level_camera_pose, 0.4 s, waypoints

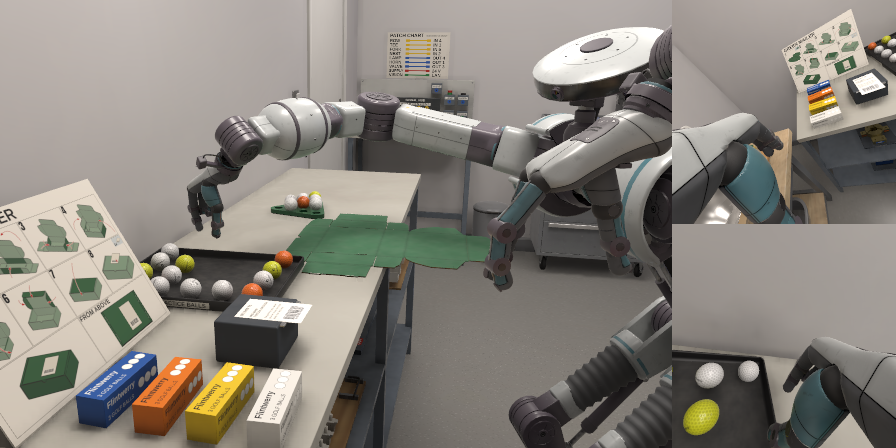R -311 406 1381, 0 100 0, -70 0 71, 31, tips 21 22 153, 22 94 154, 9 54 93. L 243 216 601, 0 100 0, 98 0 18, 119, tips 21 14 152, 30 -130 154, 6 -130 154. Base. Camera 494, 0 28 96, 100 -1 0
R422602595500600500430500571031t500500500i500500500m500500500 L561554400500600500598500518119t500500500i500500500m500500500 B500500500

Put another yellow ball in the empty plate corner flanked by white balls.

R414607571500600500436500577031t500499500m499499500
